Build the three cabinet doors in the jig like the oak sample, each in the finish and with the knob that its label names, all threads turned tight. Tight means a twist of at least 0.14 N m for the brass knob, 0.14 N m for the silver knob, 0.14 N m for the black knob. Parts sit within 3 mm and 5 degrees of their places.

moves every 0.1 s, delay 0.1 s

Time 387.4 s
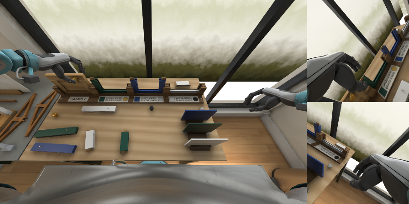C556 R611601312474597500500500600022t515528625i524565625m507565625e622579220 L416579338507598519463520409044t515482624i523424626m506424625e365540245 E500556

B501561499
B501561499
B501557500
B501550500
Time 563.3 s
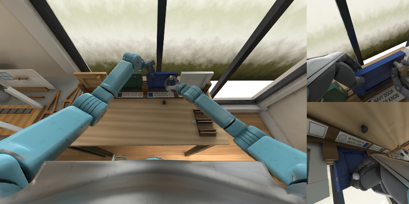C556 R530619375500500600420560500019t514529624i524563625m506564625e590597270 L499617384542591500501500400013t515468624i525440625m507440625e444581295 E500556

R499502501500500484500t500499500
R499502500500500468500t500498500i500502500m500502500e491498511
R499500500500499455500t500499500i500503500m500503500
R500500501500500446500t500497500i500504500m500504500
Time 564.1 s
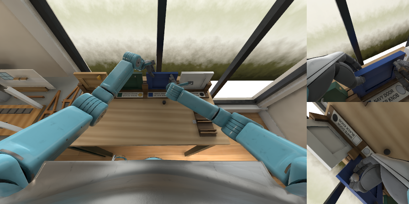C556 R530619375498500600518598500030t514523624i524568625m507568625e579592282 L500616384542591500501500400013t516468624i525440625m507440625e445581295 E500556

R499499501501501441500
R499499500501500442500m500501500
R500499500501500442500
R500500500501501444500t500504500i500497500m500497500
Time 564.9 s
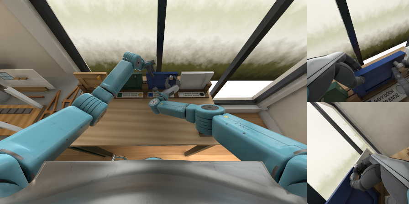C556 R530619375499500600599487501021t515528625i525564626m507563626e551587290 L499616384542591500501500400013t515468624i525440625m507440625e444581295 E500556

R499500501500500498500t501511497i499496499m499497498
R500500501500500501500t502516495i498493498m499493497
R500500500500500512500t502516495i498492497
R501500500499500525500t502516495i498490497m500491497
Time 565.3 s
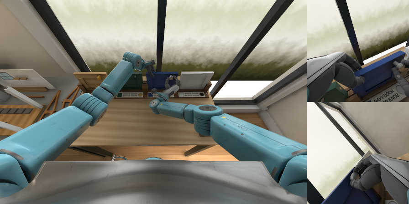C556 R530619375499500600599486501019t515530624i524564626m506564625e549587289 L499616384542591500501500400013t516468624i525440625m507440625e444581295 E500556

R501501500499500537500
R501501500500500543500t502514496i499492498m500492497
R500501500500500546500t502516495i499491497
R500501500499500547500
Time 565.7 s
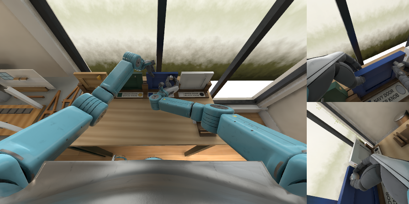C556 R530619375499500600592539501019t515529624i524564626m506563625e558587290 L500616384542591500501500400013t516468624i525440625m507440625e445581295 E500556

R500501500499500547500
R501501501500500546500
R501501500500500540500
R501501500500500532500
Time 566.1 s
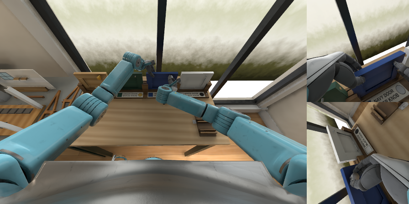C556 R530619375500500600547588500019t515529624i524563625m506563625e570590287 L500616384542591500501500400013t516468624i525440625m507440625e444581295 E500556

R500500500500500518500
Lt503473489i496515494
R500501500500500501500
hold
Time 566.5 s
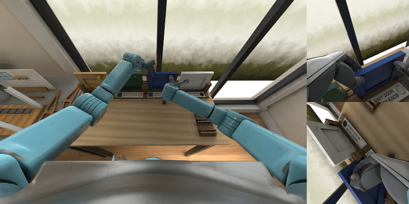C556 R530618375500500600526597500018t514529624i524563625m506563625e576591285 L500616384542591500501500400013t515468624i524440625m507440625e444581295 E500556

hold
R500501500499499513500
R500501500499499528500
R501501500499500540500
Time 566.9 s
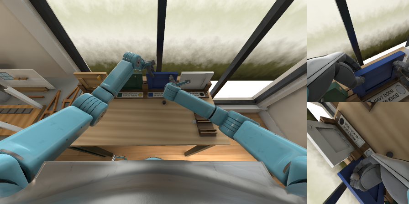C556 R530619375499500600513599500019t514529624i524563625m506563625e577591284 L500616384542591500501500400013t515468624i523440625m507440625e445581295 E500556

R500501500499500546500
R500502500500500550500
R500502500500500550500
R500501500499500544500
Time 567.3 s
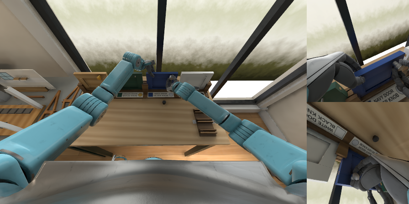C556 R530619375499500600449586500019t514529624i524562625m506562625e586595276 L500616384542591500501500400013t515468624i523440625m507440625e444581295 E500556

R500501500499500535500t502513497i499494499m500495498
R500501500500500520500t501504499i500498499m500498499
R500501500500500504500t500499500i500501500m500501500
R500501500500499485500t500499500m500501500
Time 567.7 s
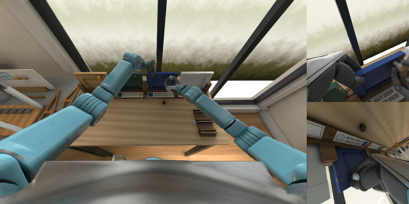C556 R530619375500500600419559500020t514528624i525563625m506563625e590597270 L500616384542591500501500400013t515468624i523440625m507440625e444581295 E500556

R500501500500499469500t501498500i500502500m500502500e492497510
R500501501501500455500t501498500i500503500m500502500
R499500501501500447500t500497500i500504500m500503500
R499499501501500443500
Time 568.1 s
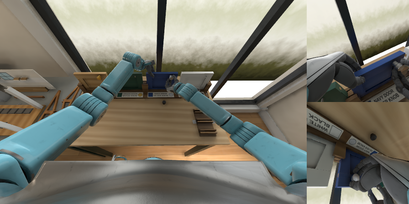C556 R530619375499500600457590500026t515525625i525565625m506565625e587596274 L500616384542591500501500400013t515468624i523440625m507440625e444581295 E500556

R500499501500501442500
R500499500500501442500m500501500
R499499500501501442500t500501500m500501500
R500499500501500441500i500501500m500501500
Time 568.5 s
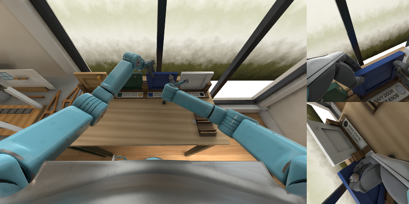C556 R530619375499500600538593500029t514523625i524568625m506567625e576591285 L500616384542591500501500400013t515468624i523440625m507440625e445581295 E500556

R500499501500500441500t501501500m500501500
R499499501500501442500
R499499500501501444500t501504500i499498500m500497500
R499499500501500451500t500506500i499492500m500495500
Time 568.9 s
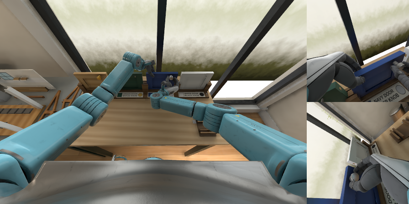C556 R530619375499500600595532501029t515524625i524568625m506568625e560587290 L500616384542591500501500400013t515468624i523440625m507440625e445581295 E500556

R500499500501500461500t500506500i500490500m500495500
R501500500500500477500t500506500i500495500m500495500
R500501500500500491500t500504499i500500499m500498499
R500501501500500497500t501510497i499498498m500496498
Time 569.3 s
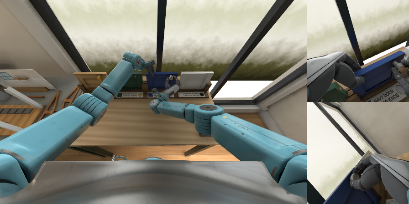C556 R530618375499500600599484501020t515528625i525563626m506564626e550587289 L500616384542591500501500400013t515468624i523440625m507440625e444581295 E500556

R500501500499500501500t501516495i498494498m500494497
R500501500499500515500t501516495i498492498m500493497
R501501500499500531500m500492497
R501501500500500546500i499492498 Lt502474490i499515495m499514494
